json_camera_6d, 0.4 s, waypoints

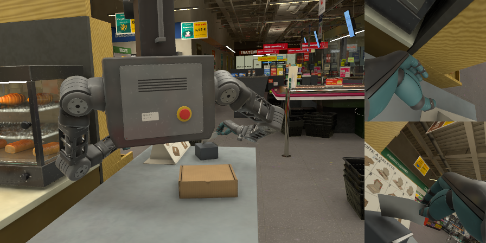R 215 64 1778, -59 44 68, -41 -89 23, 0, tips 15 41 124, 21 53 125, 3 51 125, -12 47 122. L -262 96 1590, 18 21 96, 86 -50 -5, 52, tips 15 -13 125, 21 -80 126, 3 -81 125, -13 -81 121. Base. Camera 1344, -4 -98 -17
{"right": {"position": [0.215, 0.064, 1.778], "rotation": [-0.697, 0.141, -0.703, -0.406, -0.886, 0.225], "gripper": 0.000, "thumb": [0.015, 0.041, 0.124], "index": [0.021, 0.053, 0.125], "middle": [0.003, 0.051, 0.125], "ring": [-0.012, 0.047, 0.122]}, "left": {"position": [-0.262, 0.096, 1.590], "rotation": [-0.468, -0.840, 0.274, 0.865, -0.499, -0.053], "gripper": 0.052, "thumb": [0.015, -0.013, 0.125], "index": [0.021, -0.080, 0.126], "middle": [0.003, -0.081, 0.125], "ring": [-0.013, -0.081, 0.121]}, "base": [0.000, 0.000, 0.000]}

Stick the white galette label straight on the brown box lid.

{"right": {"position": [0.222, 0.023, 1.773], "rotation": [-0.697, 0.141, -0.703, -0.406, -0.886, 0.224], "gripper": 0.000, "thumb": [0.016, 0.050, 0.121], "index": [0.020, 0.047, 0.123], "middle": [0.004, 0.048, 0.124], "ring": [-0.012, 0.047, 0.122]}, "left": {"position": [-0.262, 0.096, 1.590], "rotation": [-0.468, -0.840, 0.274, 0.865, -0.499, -0.053], "gripper": 0.052, "thumb": [0.015, -0.013, 0.124], "index": [0.021, -0.080, 0.126], "middle": [0.003, -0.081, 0.125], "ring": [-0.013, -0.081, 0.121]}, "base": [0.000, 0.000, 0.000]}
